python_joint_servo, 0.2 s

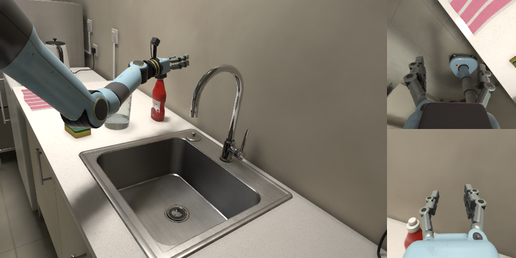R joints 36 13 65 -75 -25 -107, 753 -467 469, 86 -50 13, -51 -85 14, 57. L joints 53 0 62 0 -115 0, 614 241 355, 0 0 -100, 0 -100 0, 104. Torso joints 601. Camera -368 -638 687, 91 6 -42, 13 -98 13
right.servo_j([0.626, 0.221, 1.127, -1.303, -0.430, -1.865])
right.gripper.move(0.057)
left.servo_j([0.926, -0.001, 1.077, -0.002, -1.999, 0.000])
left.gripper.move(0.104)
torso.move(0.601)

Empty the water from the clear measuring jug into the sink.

right.servo_j([0.625, 0.214, 1.157, -1.439, -0.185, -1.775])
left.servo_j([0.926, -0.001, 1.077, -0.001, -1.998, 0.000])
